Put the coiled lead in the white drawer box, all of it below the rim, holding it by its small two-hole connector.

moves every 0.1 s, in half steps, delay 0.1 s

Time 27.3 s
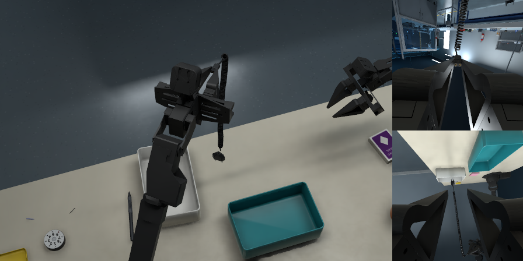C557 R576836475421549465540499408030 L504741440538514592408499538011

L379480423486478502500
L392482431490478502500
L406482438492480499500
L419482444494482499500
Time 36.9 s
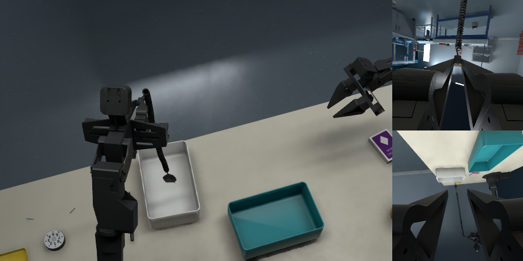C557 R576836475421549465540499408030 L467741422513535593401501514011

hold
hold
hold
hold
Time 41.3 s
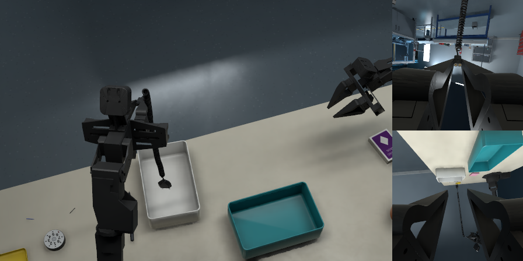C557 R576836475421549465540499408030 L467741422513535593401501514011

hold
hold
hold
hold
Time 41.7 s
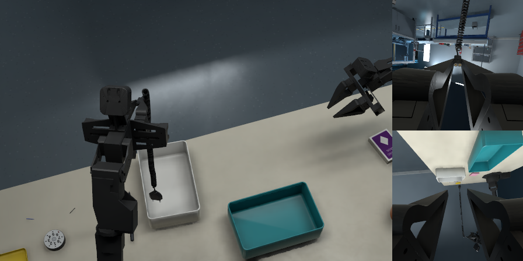C557 R576836475421549465540499408030 L467741422513535593401501514011

hold
hold
hold
hold
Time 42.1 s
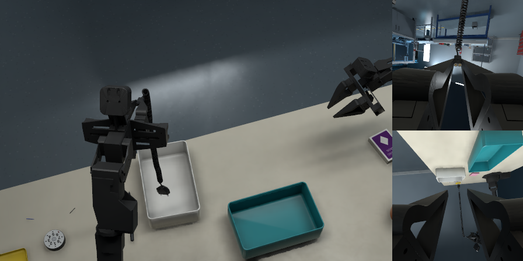C557 R576836475421549465540499408030 L467741422513535593401501514011

hold
hold
hold
hold
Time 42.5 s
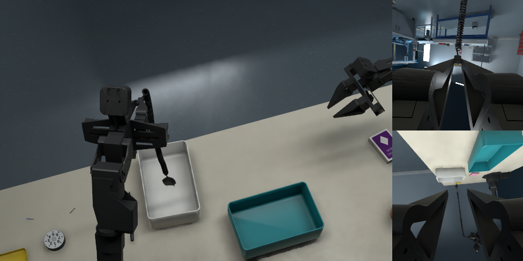C557 R576836475421549465540499408030 L467741422513535593401501514011

hold
hold
hold
hold
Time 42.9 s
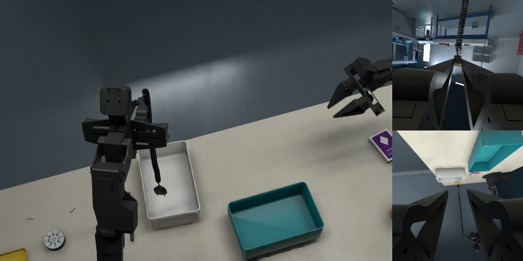C557 R576836475421549465540499408030 L467741421513535593401501514011

hold
hold
hold
hold
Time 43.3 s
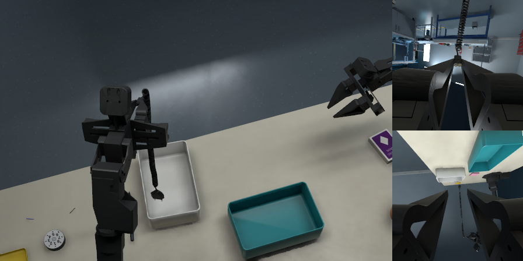C557 R576836475421549465540499408030 L467741421513535593401501514011

hold
hold
hold
hold
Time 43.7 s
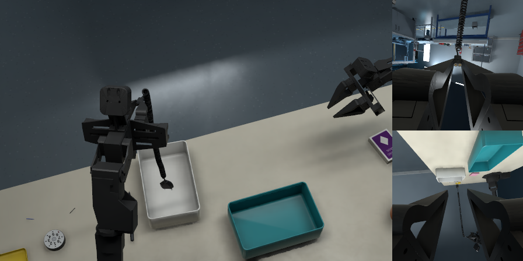C557 R576836475421549465540499408030 L467741421513535593401501514011

hold
hold
hold
hold
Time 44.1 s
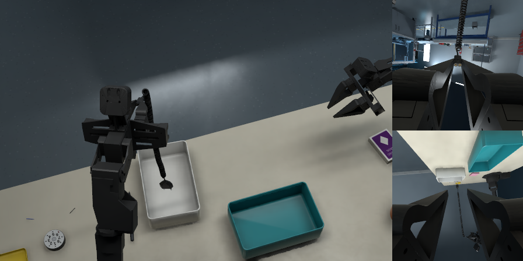C557 R576836475421549465540499408030 L467741421513535593401501514011

hold
hold
hold
hold
